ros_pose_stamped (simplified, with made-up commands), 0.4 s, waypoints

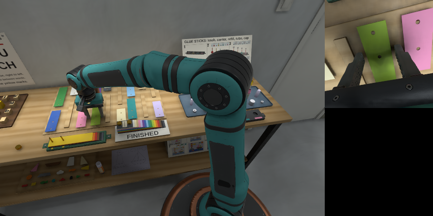R 552 489 808, 0 0 -100, 8 100 0, 54. Camera -89 344 1448, 67 -21 -71, -27 -96 2
pose: {position: {x: 0.5521, y: 0.4889, z: 0.8079}, orientation: {x: 0.040, y: 0.999, z: 0.000, w: 0.001}}
gripper: {position: 0.0537}

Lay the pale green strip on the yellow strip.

pose: {position: {x: 0.5512, y: 0.4883, z: 0.8036}, orientation: {x: 0.040, y: 0.999, z: -0.001, w: 0.000}}
gripper: {position: 0.0397}
